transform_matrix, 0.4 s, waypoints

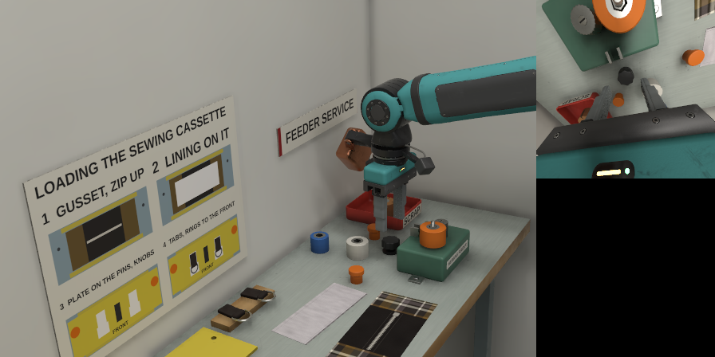R 671 58 70, 2 -1 -100, -7 100 -1, 52. Camera -63 1067 661, 67 -64 -37, -71 -70 -7
matrix: -0.997 -0.069 0.021 0.671 -0.069 0.998 -0.012 0.058 -0.020 -0.014 -1.000 0.070; gripper: 0.052

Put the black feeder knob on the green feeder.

matrix: -0.995 -0.095 0.003 0.672 -0.095 0.995 -0.003 0.058 -0.003 -0.003 -1.000 0.022
